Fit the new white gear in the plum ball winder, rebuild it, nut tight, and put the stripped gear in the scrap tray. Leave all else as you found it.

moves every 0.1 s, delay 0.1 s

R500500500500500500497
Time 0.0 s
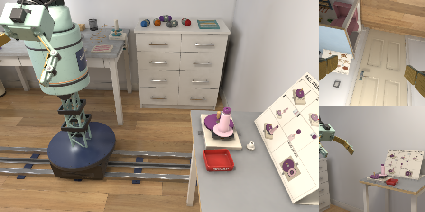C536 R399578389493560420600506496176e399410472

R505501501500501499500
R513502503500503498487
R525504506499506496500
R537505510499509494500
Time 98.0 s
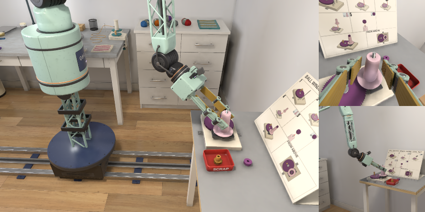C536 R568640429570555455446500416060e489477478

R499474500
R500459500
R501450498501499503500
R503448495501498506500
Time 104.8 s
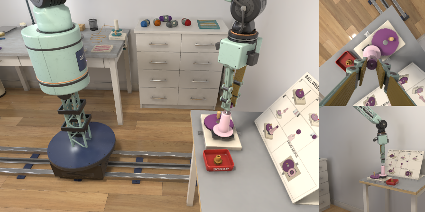C536 R568620428501600500575500567028e486468481

hold
R500499500
hold
R500502500
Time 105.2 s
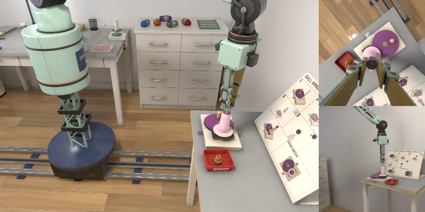C536 R568620428500600500574500568028e486469480

R500504500
R500505500
R500505500
R500504500
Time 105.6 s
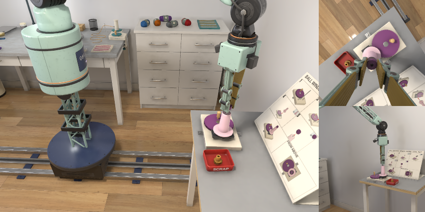C536 R568622428500600500574500568028e486470480

R500505499
hold
R500501500
hold
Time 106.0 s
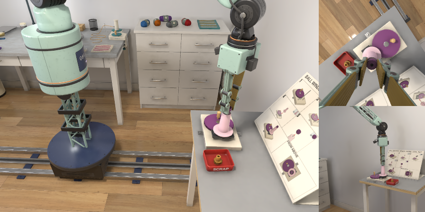C536 R568624428500600500574500568028e487471480

hold
hold
R501501500
R500503500
R500504500
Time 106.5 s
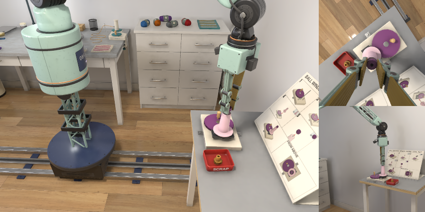C536 R569624428500600500574500568028e487472480

R500504500500503500500
R500502500500517500500
R500502500500532500500
R500502500500539500500
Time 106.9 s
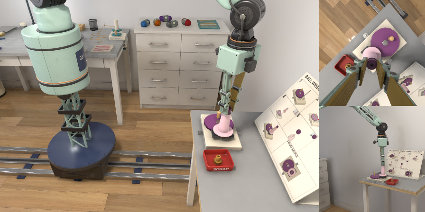C536 R568625428500600500588500548028e487472480

R500502500500540500500
R500502500500540500500
R500502500500541500500
R500502500500541500500
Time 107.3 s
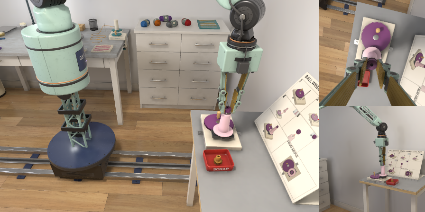C536 R568625428500600500599500489028e487472480

R500502500500540500500
R500502500500540500500
R500502500500541500500
R500502500500541500500
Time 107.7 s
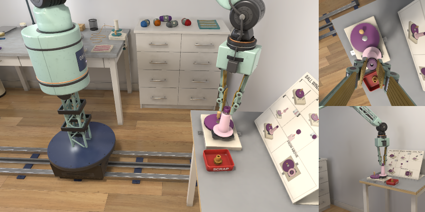C536 R568625428500600500575500434028e487472480

R500502500500541500500
R500502500500540500500
R500502500500540500500
R500502500500540500500
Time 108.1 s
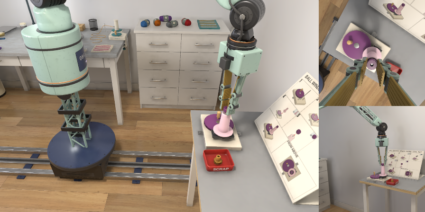C536 R568625428500600500531500405028e487472480

R500502500500540500500
R500502500500541500500
R500502500500541500500
R500502500500540500500
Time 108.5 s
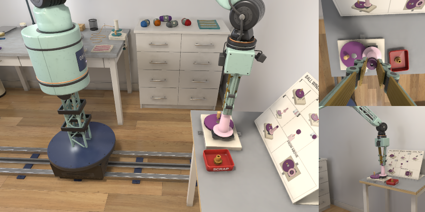C536 R568625428500600500464500407028e487472480

R500502500500540500500
R500502500500540500500
R500502500500541500500
R500502500500541500500
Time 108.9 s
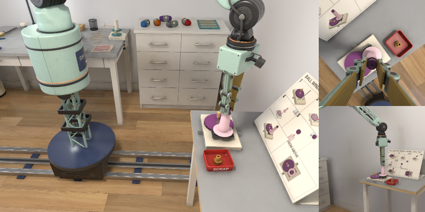C536 R568625428500600500417500444028e487472480

R500502500500540500500
R500502500500540500500
R500502500500540500500
R500502500500540500500
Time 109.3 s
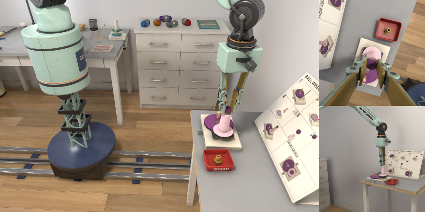C536 R568625428500600500400500502028e487472480

R500502500500541500500
R500502500500541500500
R500502500500540500500
R500502499500540500500
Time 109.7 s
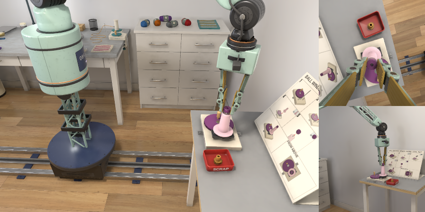C536 R568625428500600500419500559028e487472480

R500502500500540500500
R500502500500540500500
R500502500500541500500
R500502499500541499500
